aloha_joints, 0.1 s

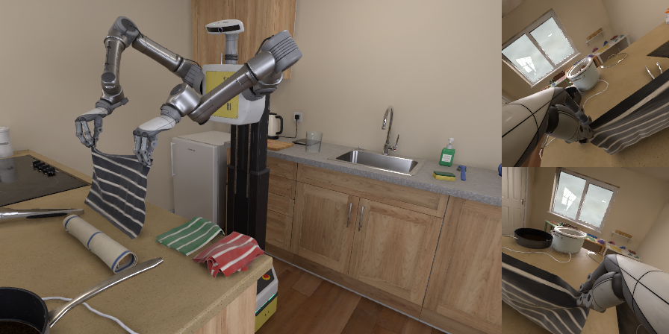R joints 117 42 -131 99 -145 26 -46, 715 -107 1149, 19 29 -94, 98 0 19, 0, tips 17 44 135, 25 54 136, 7 54 136, -11 51 131. L joints 95 66 -116 112 33 -42 103, 716 236 1150, 14 -5 -99, -99 0 -14, 0, tips 18 -45 135, 27 -55 136, 6 -54 136, -11 -52 132. Torso joints 888. Base. Camera 1222 1023 1400, -77 -58 -28, -61 79 4
[1.657, 1.152, -2.020, 1.954, 0.574, -0.731, 1.804, 0.00, 0.018, -0.045, 0.135, 0.027, -0.055, 0.136, 0.006, -0.054, 0.136, -0.011, -0.052, 0.132, 2.036, 0.735, -2.294, 1.722, -2.528, 0.445, -0.796, 0.00, 0.017, 0.044, 0.135, 0.025, 0.054, 0.136, 0.007, 0.054, 0.136, -0.011, 0.051, 0.131, 0.888, 0.000, 0.000, 0.000]

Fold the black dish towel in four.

[1.597, 1.165, -2.019, 2.010, 0.490, -0.769, 1.860, 0.00, 0.020, -0.064, 0.129, 0.023, -0.044, 0.131, 0.006, -0.049, 0.133, -0.011, -0.051, 0.132, 1.958, 0.782, -2.223, 1.756, -2.462, 0.477, -0.914, 0.01, 0.019, 0.062, 0.129, 0.023, 0.043, 0.131, 0.007, 0.049, 0.134, -0.011, 0.051, 0.131, 0.889, 0.000, 0.000, 0.000]
